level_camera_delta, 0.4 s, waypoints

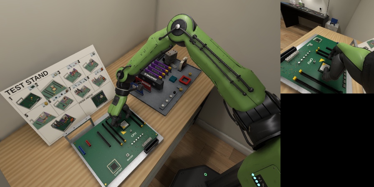R -82 673 372, 21 96 -20, -67 -1 -74, 20, tips 16 22 107, 17 71 108, 6 43 74, -10 40 66. Base. Camera 730, 0 78 63, 100 0 0

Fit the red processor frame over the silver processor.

R496382497483490487491t501506499i501491499m500500500r500500500 B500500500
